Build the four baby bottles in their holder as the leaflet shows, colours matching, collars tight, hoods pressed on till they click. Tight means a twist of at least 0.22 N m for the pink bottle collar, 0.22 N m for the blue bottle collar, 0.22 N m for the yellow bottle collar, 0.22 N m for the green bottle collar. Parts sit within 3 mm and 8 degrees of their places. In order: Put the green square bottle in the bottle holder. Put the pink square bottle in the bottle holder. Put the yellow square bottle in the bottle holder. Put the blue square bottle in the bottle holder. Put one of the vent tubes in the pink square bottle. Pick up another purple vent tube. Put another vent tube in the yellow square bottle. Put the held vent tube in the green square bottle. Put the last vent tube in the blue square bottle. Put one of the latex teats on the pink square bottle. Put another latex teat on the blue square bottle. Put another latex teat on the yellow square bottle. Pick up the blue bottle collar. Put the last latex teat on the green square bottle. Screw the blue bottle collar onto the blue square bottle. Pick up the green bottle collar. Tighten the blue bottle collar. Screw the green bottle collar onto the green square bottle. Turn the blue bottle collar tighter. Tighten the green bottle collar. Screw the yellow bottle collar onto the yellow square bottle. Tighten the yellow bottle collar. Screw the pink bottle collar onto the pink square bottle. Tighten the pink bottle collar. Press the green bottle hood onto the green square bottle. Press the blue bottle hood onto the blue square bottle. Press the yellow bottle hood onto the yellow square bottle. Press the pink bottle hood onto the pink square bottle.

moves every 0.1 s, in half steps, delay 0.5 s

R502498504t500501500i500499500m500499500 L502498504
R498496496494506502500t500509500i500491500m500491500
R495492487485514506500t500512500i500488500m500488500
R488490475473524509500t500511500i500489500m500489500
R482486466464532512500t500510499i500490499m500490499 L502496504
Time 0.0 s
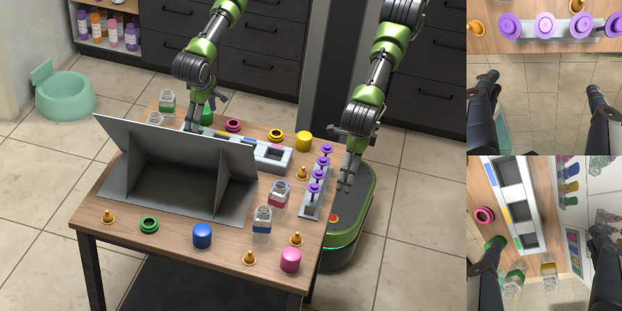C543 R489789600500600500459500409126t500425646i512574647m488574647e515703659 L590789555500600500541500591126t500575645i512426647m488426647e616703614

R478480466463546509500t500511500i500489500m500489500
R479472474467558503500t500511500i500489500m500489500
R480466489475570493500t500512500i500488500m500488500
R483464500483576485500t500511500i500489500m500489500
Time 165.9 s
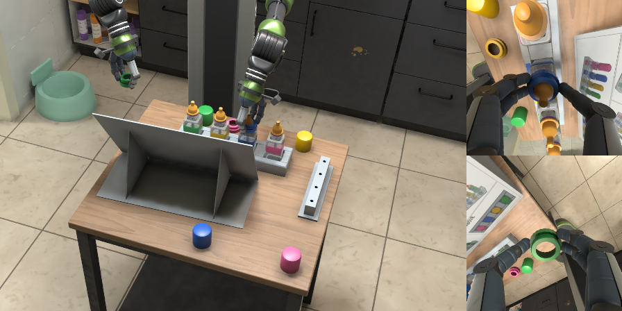C543 R433775627500600500436500577040t500472645i512526646m488531646e441723725 L523793603499600501448500415041t500529645i512472646m488471646e548721701

L502504502500644502500
L502504504502644502500
L502506504502644500500
L502506504502646500500
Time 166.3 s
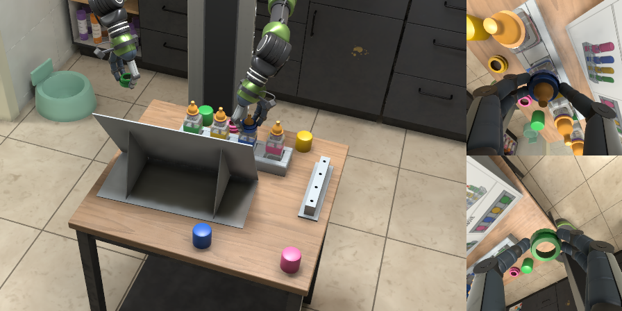C543 R433775627500600500436500577040t500472645i512526646m488531646e441723725 L523793603501600501418501443041t500530645i512472646m488471646e549719696

L502506502502646498500
L504504502502644498500
L504504502502644498500
L504504502502644498500
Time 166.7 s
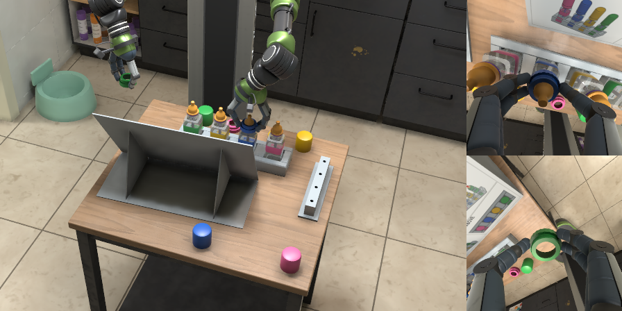C543 R433775627500600500436500577040t500472645i512526646m488531646e441723725 L523793603501600500403501524041t500530645i512472646m488471646e548714682

L502504502502644498500
L502506502500644498500
L502506502500644498500
L502506502498644498500
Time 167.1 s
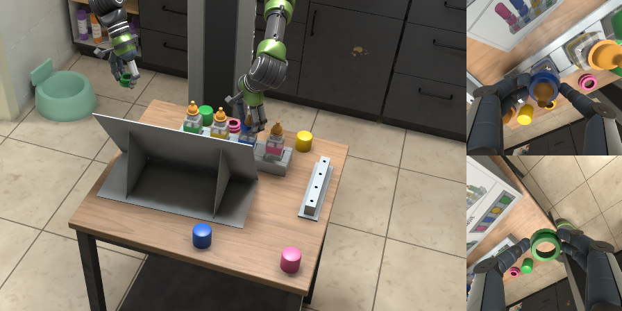C543 R433775627500600500436500577040t500472645i512526646m488531646e441723725 L523793603501600499455502589041t500530645i512472646m488471646e543704667

L502506502498644498500
L502506500498646498500
L502506500498646498500
L502506502498646498500
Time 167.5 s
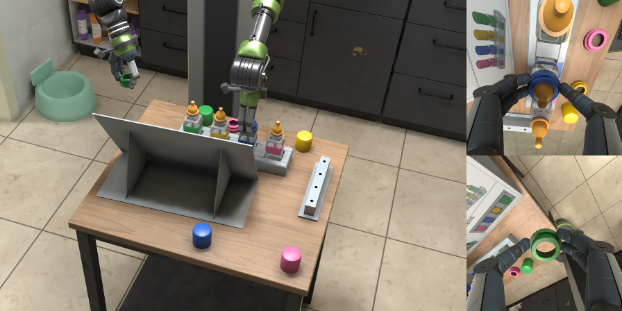C543 R433775627500600500436500577040t500472645i512526646m488531646e441723725 L523793603500600499538501593041t500530645i512472646m488471646e537700663

L502506502498644498500
L502506502498644500500
L502506502498644500500
L502506504496644500500
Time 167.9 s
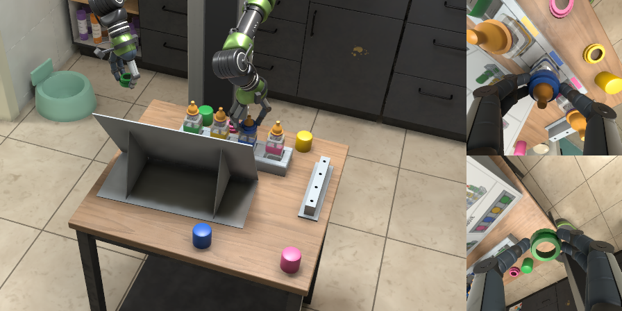C543 R433775627500600500436500577040t500472645i512526646m488531646e441723725 L523793603498600499595502532041t500530645i512472646m488471646e535708674

L502506504496636500500
L502506502496626500500
L502504500496598502500
L502504500496558502500
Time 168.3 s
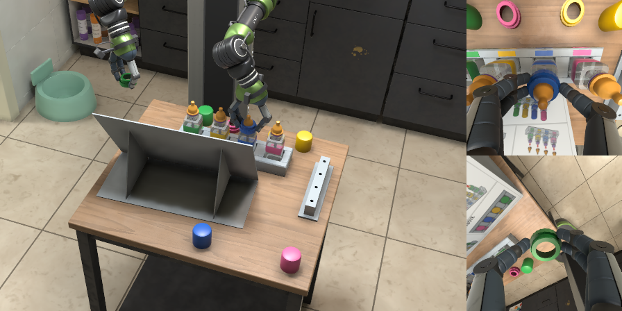C543 R433775627500600500436500577040t500472645i512526646m488531646e441723725 L523793603498600501586502450041t500530645i512472646m488471646e539716689

hold
hold
hold
Rm500475491
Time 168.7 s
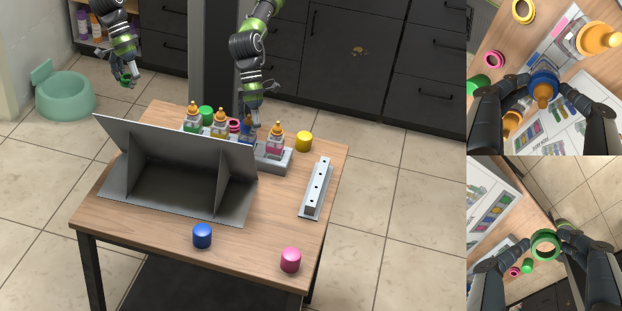C543 R433775627500600500436500577040t500472645i512526646m488531646e441723725 L523793603499600502522502403041t500530644i512472646m488471646e545720700

L500500502
hold
hold
hold
